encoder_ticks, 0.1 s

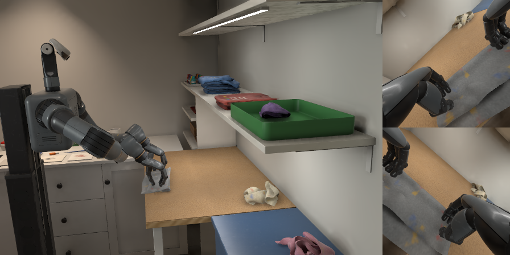R joints 55 60 -91 127 16 -71 100, 480 -92 863, 1 0 -100, 100 0 1, 16, tips 17 31 123, 25 63 124, 6 63 124, -14 63 121. L joints 14 40 -47 122 7 -75 53, 496 104 864, 1 1 -100, -99 15 -1, 16, tips 17 -31 123, 25 -63 125, 6 -64 125, -14 -63 121. Torso joints 683. Base. Camera 426 -1634 1463, 14 97 -22, 99 -15 -4
2678,2734,1009,3495,2232,1246,3186,16,17,31,123,25,63,124,6,63,124,-14,63,121,2204,2501,1519,3438,2132,1198,2647,16,17,-31,123,25,-63,125,6,-64,125,-14,-63,121,683,0,0,2048

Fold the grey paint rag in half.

2667,2726,1003,3481,2208,1250,3194,16,17,31,124,25,64,124,6,63,124,-14,64,121,2194,2499,1511,3427,2110,1218,2653,16,17,-32,123,25,-63,125,6,-64,124,-14,-63,121,683,0,0,2048
